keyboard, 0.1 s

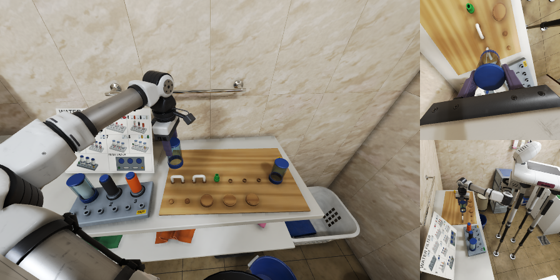R -136 381 431, 1 100 0, -13 0 -99, 55. Base. Head 20 39. Camera 1427, 0 63 78, 100 0 0

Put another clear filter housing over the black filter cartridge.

> a25 r4 s10 q9 x9
